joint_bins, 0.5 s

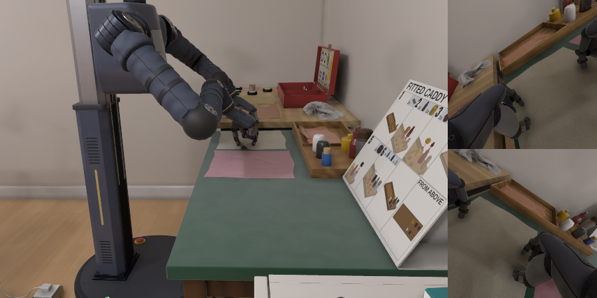R joints 46 22 -85 121 11 -93 91, 394 20 765, 0 13 -99, 100 2 0, 19, tips 15 25 125, 15 74 126, 6 44 74, -10 40 66, -21 39 59. L joints 32 64 -69 135 15 -67 81, 391 200 764, 0 -12 -99, -100 -2 0, 13, tips 16 -31 123, 16 -72 125, 6 -44 70, -10 -40 62, -21 -39 56. Torso joints 638. Base. Camera 453 -1313 1150, -10 95 -29, 100 9 -3

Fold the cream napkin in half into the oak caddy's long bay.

129 128 129 130 129 126 128 29 129 131 129 128 128 128 128 128 128 128 128 128 128 128 128 128 128 129 129 126 128 129 37 128 129 130 127 121 129 128 128 132 128 128 132 127 128 133 128 128 128 128
